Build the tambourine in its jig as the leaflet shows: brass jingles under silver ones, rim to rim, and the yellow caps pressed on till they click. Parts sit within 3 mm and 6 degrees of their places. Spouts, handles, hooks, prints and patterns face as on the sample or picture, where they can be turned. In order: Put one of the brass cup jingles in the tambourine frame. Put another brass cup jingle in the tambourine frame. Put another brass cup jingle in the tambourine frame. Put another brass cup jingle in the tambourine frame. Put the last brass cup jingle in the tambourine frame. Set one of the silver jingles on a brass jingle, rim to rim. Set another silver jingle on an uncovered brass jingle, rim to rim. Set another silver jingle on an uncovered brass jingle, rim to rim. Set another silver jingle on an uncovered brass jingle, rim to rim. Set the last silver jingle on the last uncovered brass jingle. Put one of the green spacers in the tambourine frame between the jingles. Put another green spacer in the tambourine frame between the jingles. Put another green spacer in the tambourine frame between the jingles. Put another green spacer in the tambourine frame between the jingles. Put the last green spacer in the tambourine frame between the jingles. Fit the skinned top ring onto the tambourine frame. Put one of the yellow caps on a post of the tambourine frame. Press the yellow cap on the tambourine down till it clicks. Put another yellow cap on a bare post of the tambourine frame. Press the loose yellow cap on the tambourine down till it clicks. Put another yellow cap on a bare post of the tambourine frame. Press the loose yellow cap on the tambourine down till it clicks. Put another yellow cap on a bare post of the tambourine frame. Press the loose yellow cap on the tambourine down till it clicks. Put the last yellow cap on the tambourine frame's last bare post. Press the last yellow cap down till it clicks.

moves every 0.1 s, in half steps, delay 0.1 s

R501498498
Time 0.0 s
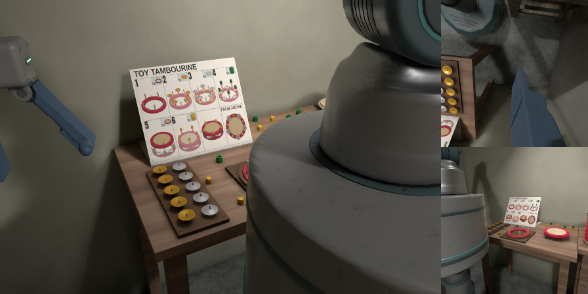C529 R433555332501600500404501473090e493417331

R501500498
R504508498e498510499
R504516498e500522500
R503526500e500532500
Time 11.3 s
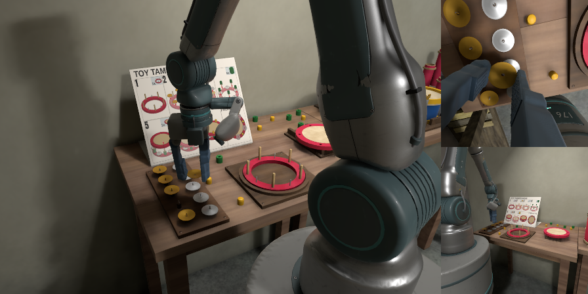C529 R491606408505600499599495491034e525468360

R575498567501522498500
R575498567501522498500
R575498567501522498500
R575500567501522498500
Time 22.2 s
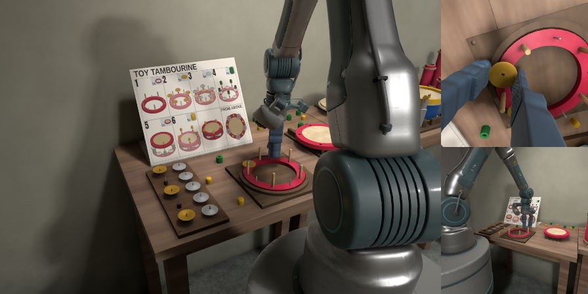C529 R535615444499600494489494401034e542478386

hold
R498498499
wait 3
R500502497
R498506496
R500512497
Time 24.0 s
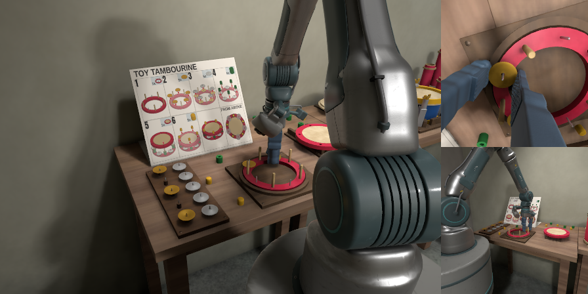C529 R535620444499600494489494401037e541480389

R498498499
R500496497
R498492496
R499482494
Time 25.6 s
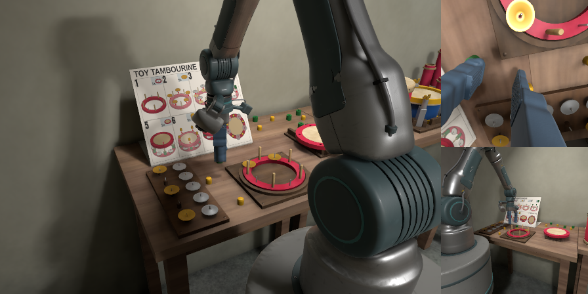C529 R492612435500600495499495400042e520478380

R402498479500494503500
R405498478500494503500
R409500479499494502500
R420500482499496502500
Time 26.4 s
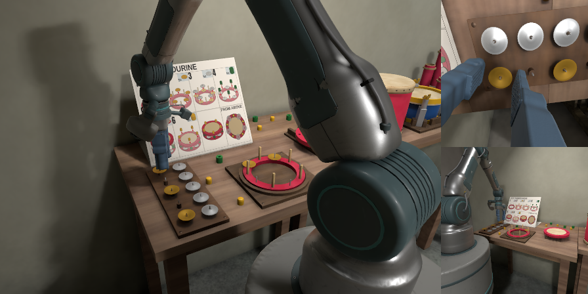C529 R457613428501600494506494400042e504484379

hold
hold
hold
hold
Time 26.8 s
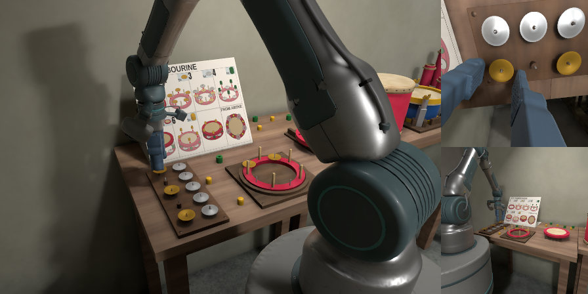C529 R456613427500600494506494400042e503484379

hold
R503498500
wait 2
R504496498
hold
R503498500
R501510498
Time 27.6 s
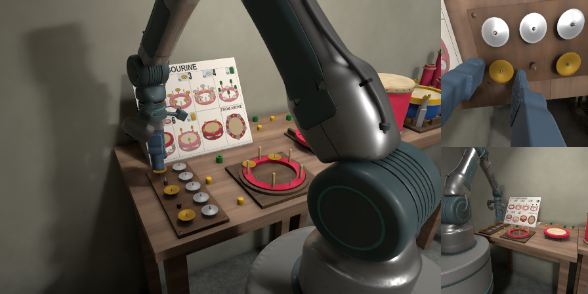C529 R456613427500600494506494400042e504484379

R501522498
R501524498
R503520500
R502512501
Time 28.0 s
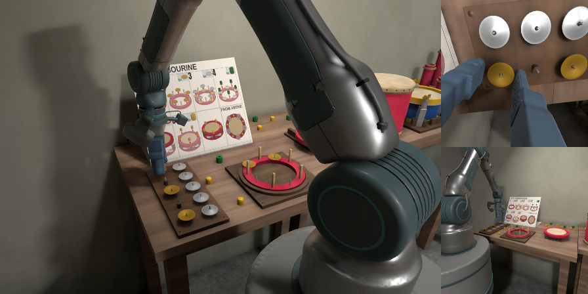C529 R456618427500600494506494400042e502486380

R502504501
hold
R503498500500500500490
hold
hold
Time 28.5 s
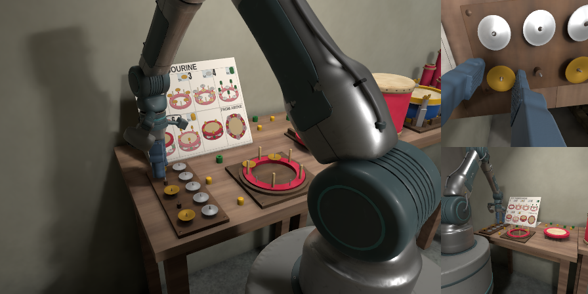C529 R456620428500600494506494400042e501487381

hold
R501496498
R501488498
R501480498500500500496
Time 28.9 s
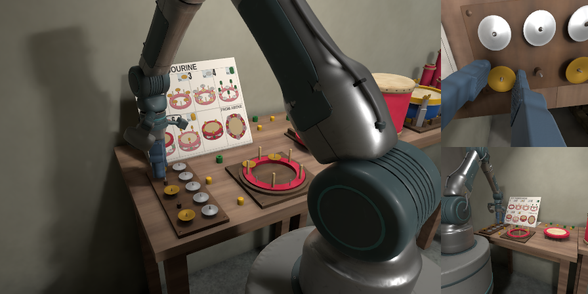C529 R456619428500600494506494400034e502487381

R501466498
R506458499
R526456500500508500500
R544460502500518500500
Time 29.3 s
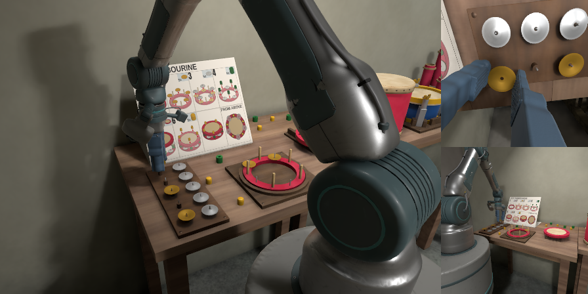C529 R457612428500600494505494400034e505483378

R560468502500526500500
R567476502500532500500
R573484502500536500500
R574492503501536498500
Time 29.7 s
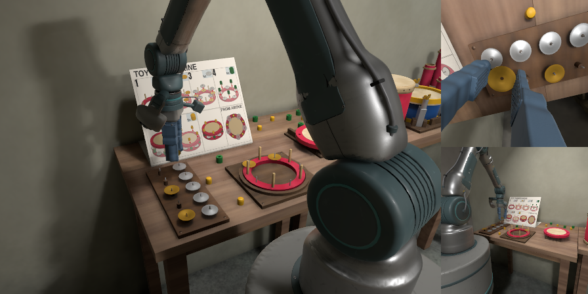C529 R468607428499600494487494401034e512478376

R572496503500536497500
R572498503498536499500
R573498502500534500500
R573498502501534498500
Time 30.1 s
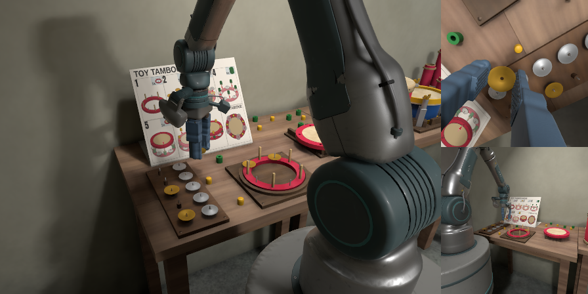C529 R486606430497600494458494410034e523474374

R573498502501536498500
R573498504500536500500
R574498503500534500500
R573496502500534497500
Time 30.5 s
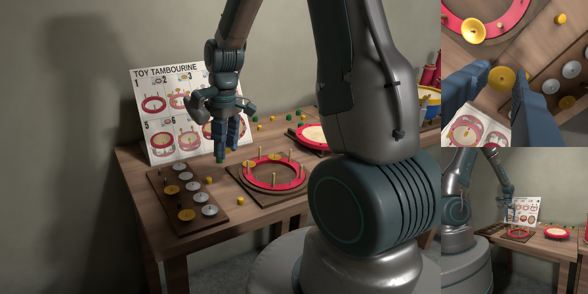C529 R502606430496600495435494424034e531472373

R570498502500536497500
R572498503501536498500
R572498503501536498500
R573500502500536500500
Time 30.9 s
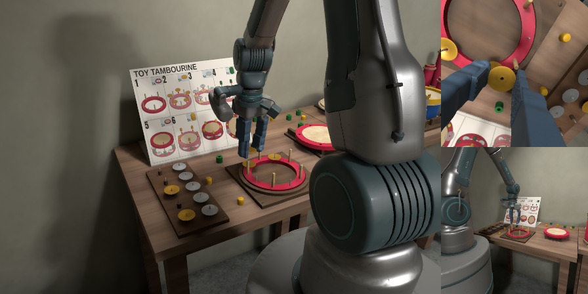C529 R517606431495600497417494445034e537470371

R572504503500534500500
R570508502500534497500
R568514501500536497500
R567520502501534498500
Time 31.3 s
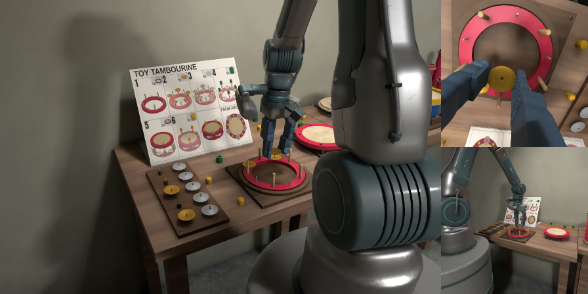C529 R533608432494600498405494469034e543470373

R562524503501526498500
R551526500501516498500
R536518500501508498500
R521510499
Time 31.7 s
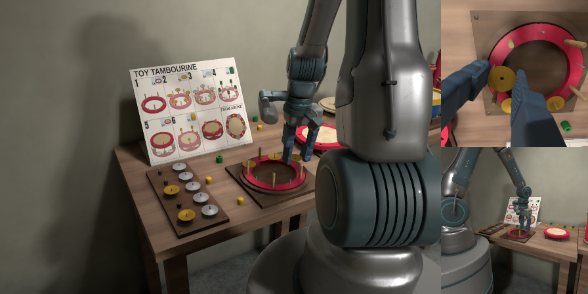C529 R545613432494600499401494486034e548472377

R510504497
hold
hold
hold
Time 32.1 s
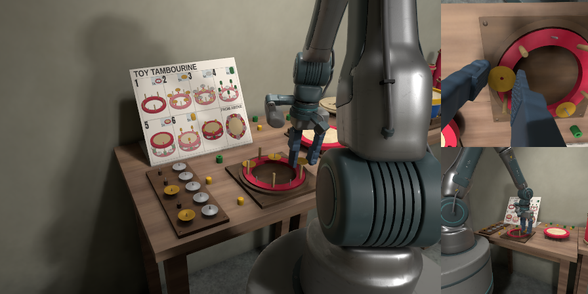C529 R547614432494600499401494486034e549472377

hold
hold
R497498500
hold
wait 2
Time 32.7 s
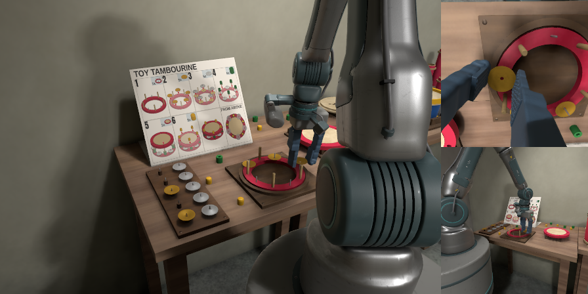C529 R547614433494600499401494486034e549472377

R498502496
R498506496
R500514497
R500518497
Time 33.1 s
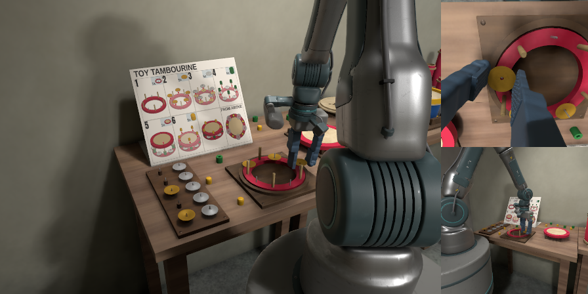C529 R547616432494600499401494486034e548473379

R500518497
R498512499500500500500
R500506500
hold
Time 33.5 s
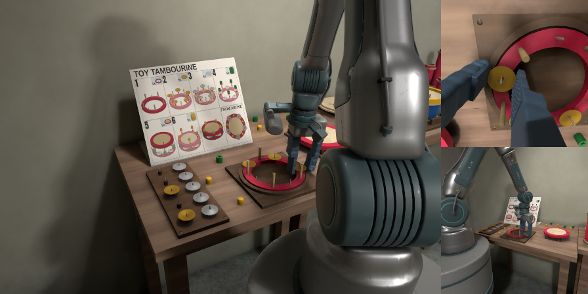C529 R547620432494600499401494486034e549475382

hold
hold
R500498497500500500510
R500498497500500500507
hold
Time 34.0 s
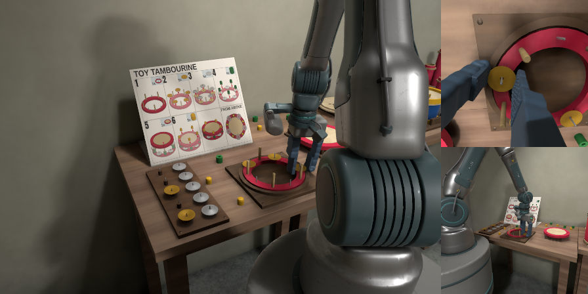C529 R547620432494600499401494486038e549475382

hold
R498496499
R497492498
R497480498
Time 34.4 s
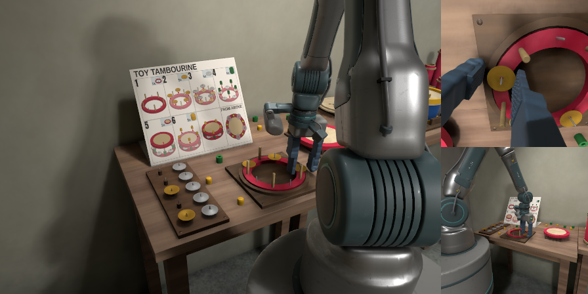C529 R546619432494600499401494486041e548474381

R498468499
R488456493500504500500
R469448481500510500500
R448446466500518500500
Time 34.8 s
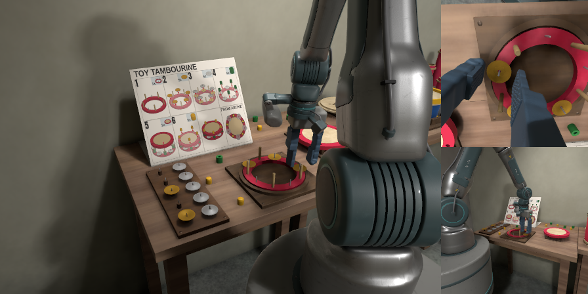C529 R543611431494600499401494490041e547470373

R429450454500528500500
R417464447500532500500
R409482444499532502500
R405494443499534502500
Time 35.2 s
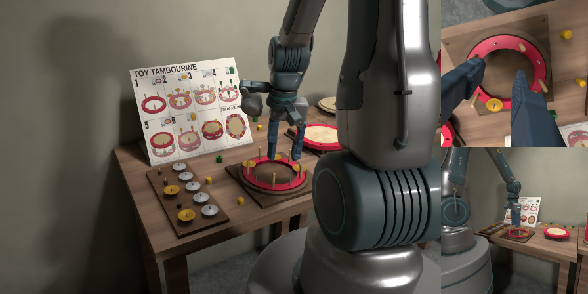C529 R526603420495600501401495512041e541465359

R405498443499534502500
R405498440499532502500
R405500440499534502500
R406500441500534503500
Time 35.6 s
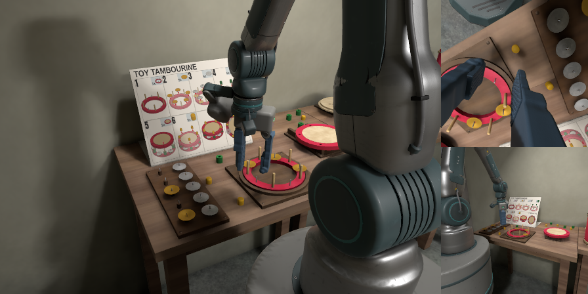C529 R506603408497600502407496537041e536464353

R406504441499534504500
R409512441499532504500
R413524446499532502500
R423532452499528502500
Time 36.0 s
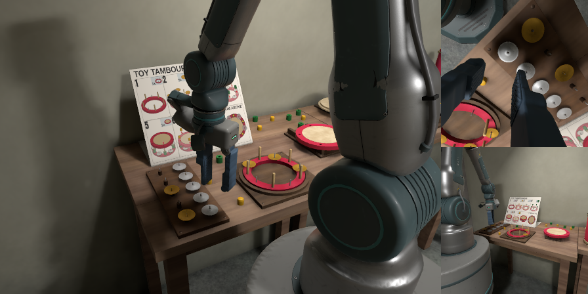C529 R486606396497600503419496559041e528465352

R437536460498520503500
R456530472499510504500
R474520482499504502500
R486510489
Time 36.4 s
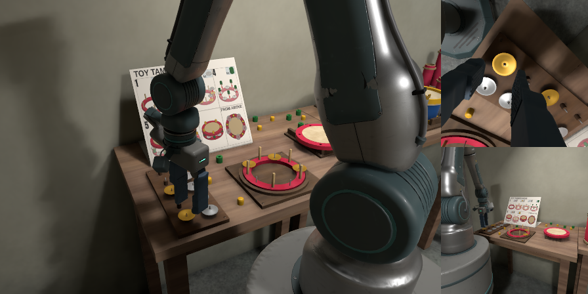C529 R476612389497600503425496566041e518468354

hold
hold
hold
hold
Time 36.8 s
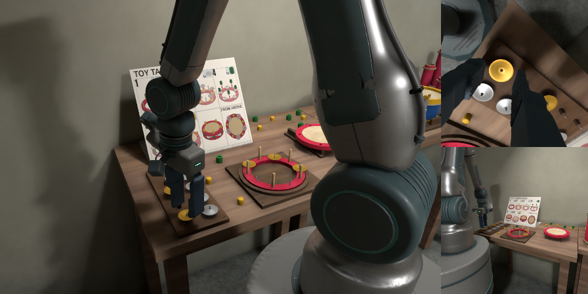C529 R475613389497600503425496566041e518468354

hold
R504498498
hold
R503498500
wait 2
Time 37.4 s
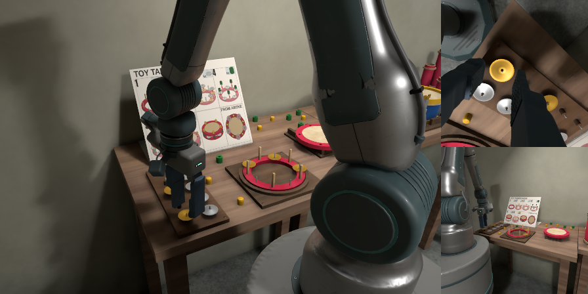C529 R475613389497600503425496566041e518468354

R501510498
R501522498
R501526498
R504522498
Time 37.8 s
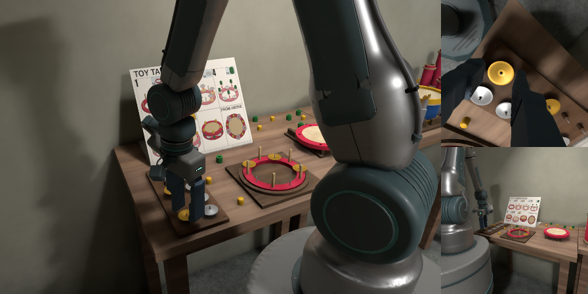C529 R475617389497600503425496566041e514470357

R505512497
R504504498
hold
R501498498
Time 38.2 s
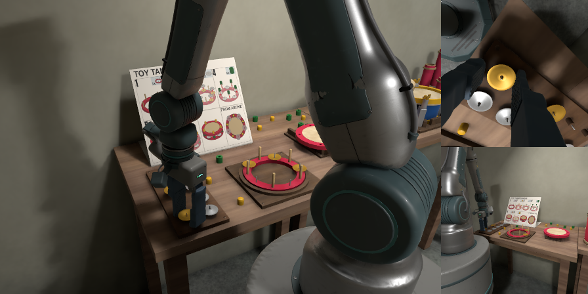C529 R476619389497600503425496566041e513471358

R501498498502500501491
hold
hold
R501496498500500500496
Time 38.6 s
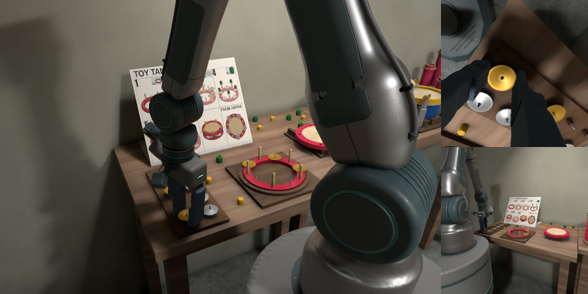C529 R476619389496600503425495566034e513471358

hold
hold
hold
R503490500
R503480500
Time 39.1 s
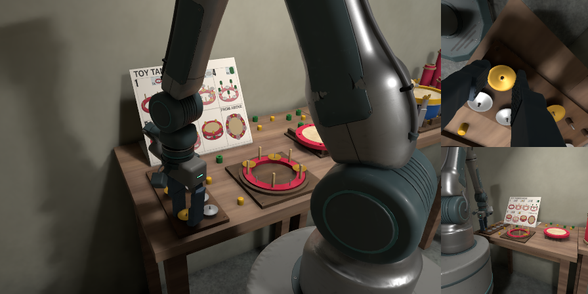C529 R475619389497600503425495566034e514471357

R503468500
R503458500
R515448504500504500500
R531448512500506500500
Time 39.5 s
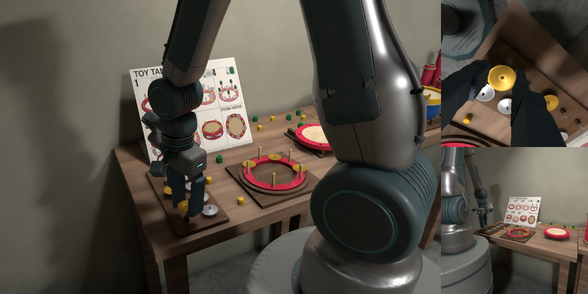C529 R476610389496600503426495567034e521467352

R557466525500510500500
R579486535500514500500
R590494541500516500500
R595498542501516498500
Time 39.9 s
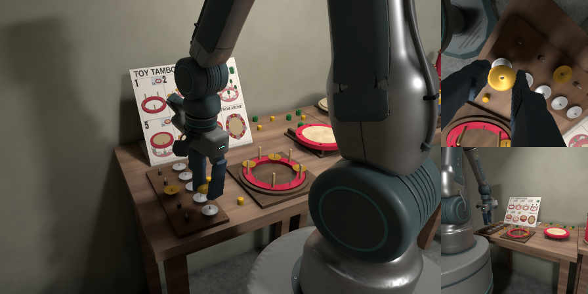C529 R492606396495600503433495574034e531464351

R595498542501516498500
R592500542500516497500
R592500542501516496500
R593500541502516497500
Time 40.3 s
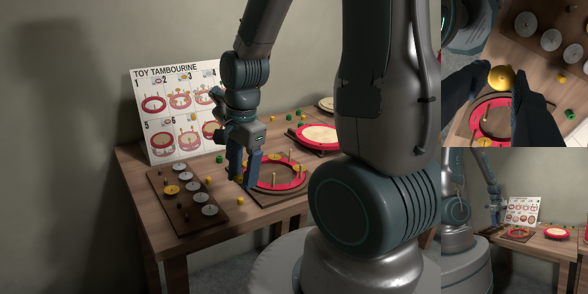C529 R511606405496600503442495581034e537464353

R593498541501516498500
R593500541501516498500
R587504541501516496500
R580510538501514496500
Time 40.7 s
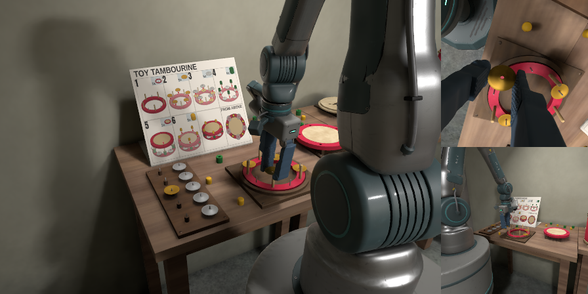C529 R531606414496600504452495588034e543465357

R559526526501510498500
R534538515501506498500
R513534506
R503522500
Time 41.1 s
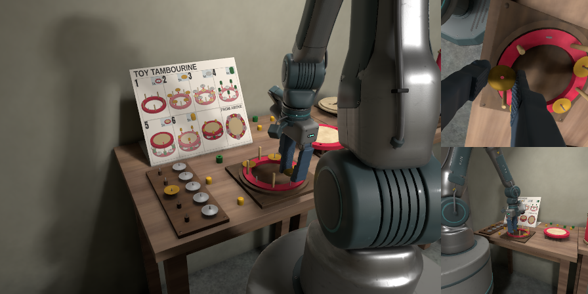C529 R539612418497600504457495590034e545467364

hold
hold
R500498500
hold
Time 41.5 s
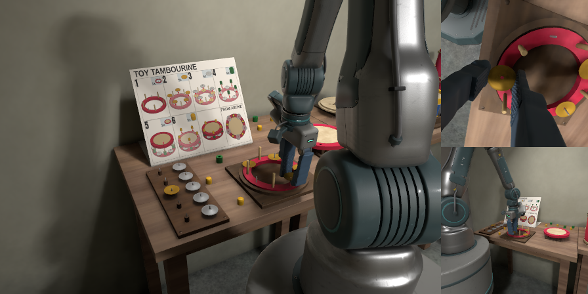C529 R539614418497600504457495590034e544468367

hold
hold
R500498497
hold
R498498499
R498498499
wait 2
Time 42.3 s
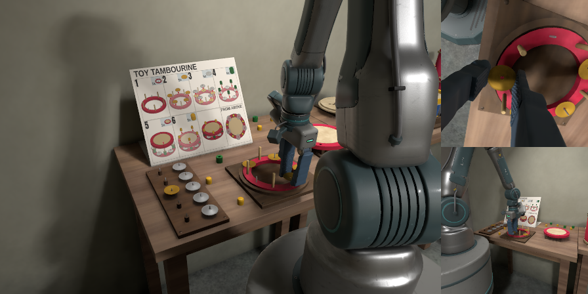C529 R539614418497600504457495590034e544468367

R500502497
R501508498
R501516498
R500518497
R500516497
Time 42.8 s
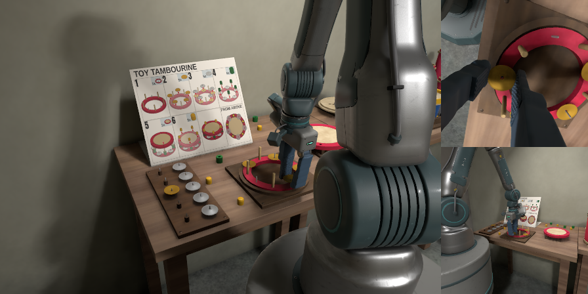C529 R539617418497600504457495590034e544469370

R500512497
R501506498
hold
hold
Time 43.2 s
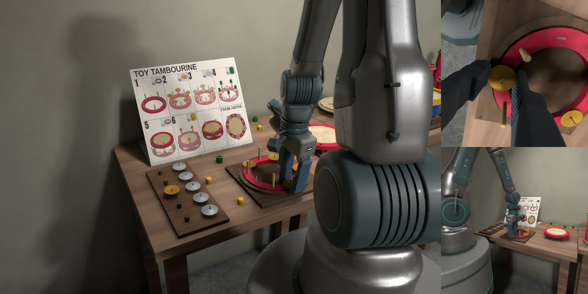C529 R539620418497600504457495590034e544470372

hold
R498498499500500500510
R498498499500500500507
hold
hold
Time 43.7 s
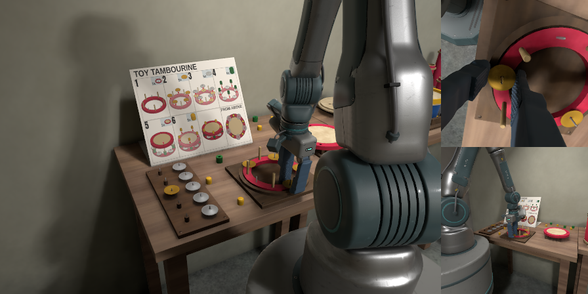C529 R539620418497600504457495590041e544470372

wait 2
R501496498
R500492500
R499482502
R499468502
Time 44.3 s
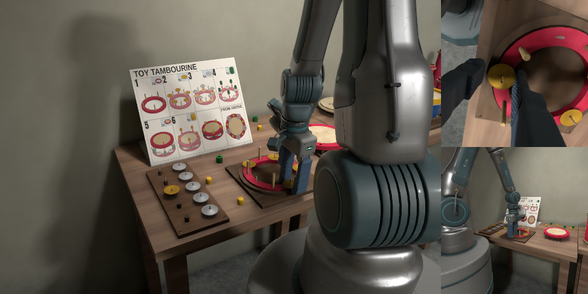C529 R539618419497600504457495590041e544469371

R484464498500502500500
R455472495500506500500
R425484494500510500500
R408492494500514500500
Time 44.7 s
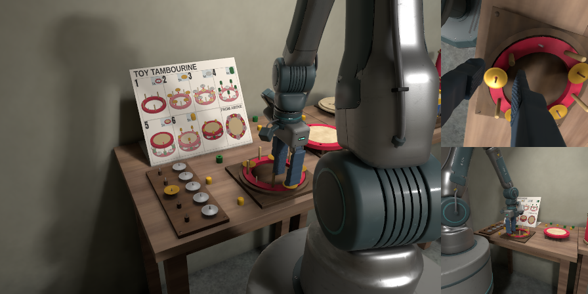C529 R530612418498600504460495592041e541467365

R399496492500516500500
R396496489502518501500
R395498491500518503500
R396498489500518503500
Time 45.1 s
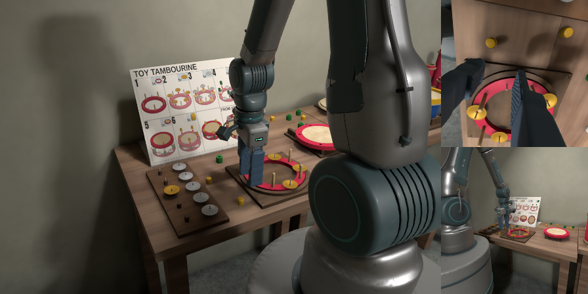C529 R508612417500600505473495596041e531468365

R397498492499518502500
R397498492499518502500
R399500492500516503500
R402500491500516503500
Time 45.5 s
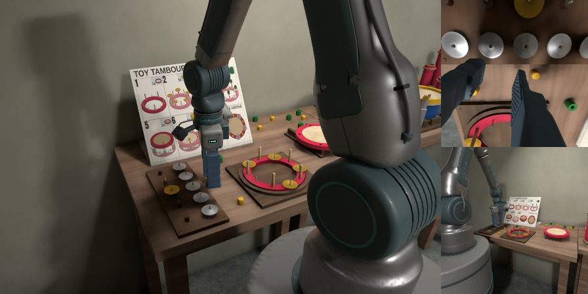C529 R486612415501600505486495599041e520471366

R412500492500514503500
R425502494500510503500
R447502496498506503500
R467502497
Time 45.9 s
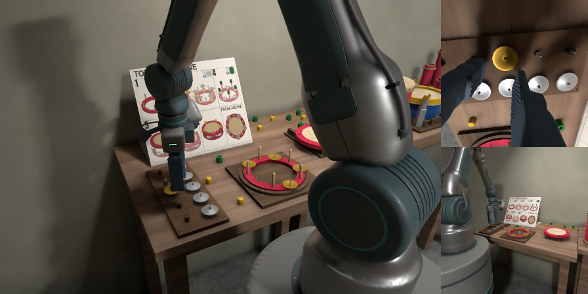C529 R469613414501600505494495600041e512475367

R484500498
R496498499502500501500
R501498498
hold
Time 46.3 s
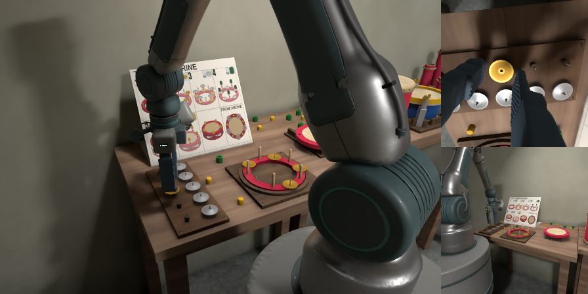C529 R467613414500600505494495600041e510475367

hold
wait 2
R504496501
hold
hold
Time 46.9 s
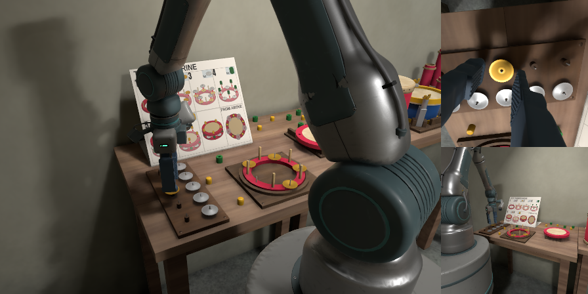C529 R467613414500600505494495600041e511475367

hold
R503510500
R503524500
R501528498
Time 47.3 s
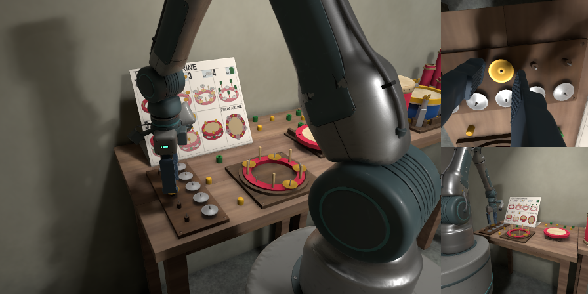C529 R467616414500600505494495600041e509476369

R502522497
R502510497
R502502497
hold
